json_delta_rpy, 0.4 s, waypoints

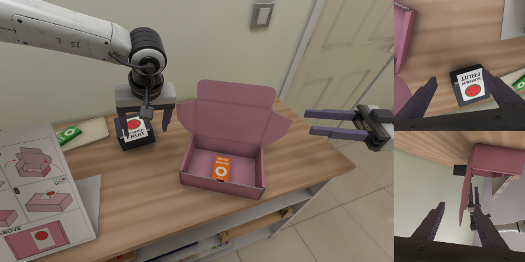R 543 -274 176, 13 99 -9, -99 13 0, 62. L 507 195 139, 21 27 -94, -43 89 16, 98. Base. Head 6 45. Camera 151 8 499, 71 7 -70, 10 -99 0

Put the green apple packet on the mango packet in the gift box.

{"right": {"position": {"x": 0.1, "y": 0.6, "z": -0.3}}, "left": {"position": {"x": 25.8, "y": 147.4, "z": -15.9}, "rotation": {"roll": -3.9, "pitch": -2.0, "yaw": 19.0}}}
